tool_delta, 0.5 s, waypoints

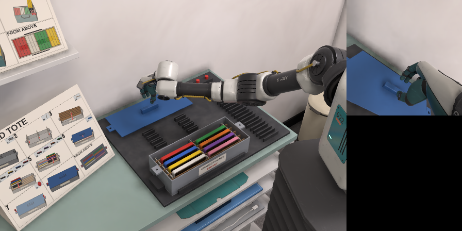R -107 1018 1248, -3 100 6, -57 -7 82, 28, tips 15 25 124, 24 68 125, 6 69 125, -10 40 66, -22 39 60. Base. Camera 1106, -1 67 75, 100 1 0

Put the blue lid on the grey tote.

R501499519500500500496t499502500i499499500m500499500r500500500l501501500 B500500500
